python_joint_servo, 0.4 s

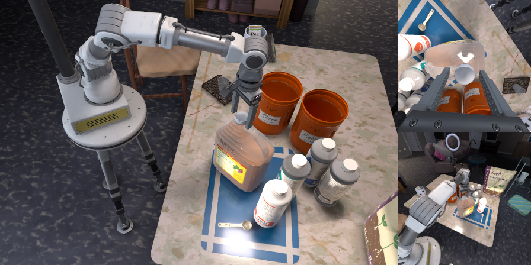R joints 80 38 49 74 152 -81 141, 365 -428 296, 0 0 -100, -12 99 0, 62. Torso joints 261. Camera -23 -911 1021, 27 53 -80, 90 -43 2
arm.servo_j([1.398, 0.665, 0.860, 1.286, 2.648, -1.405, 2.457])
arm.gripper.move(0.062)
torso.move(0.261)

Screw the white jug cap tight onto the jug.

arm.servo_j([1.383, 0.651, 0.860, 1.219, 2.662, -1.474, 2.448])
arm.gripper.move(0.080)
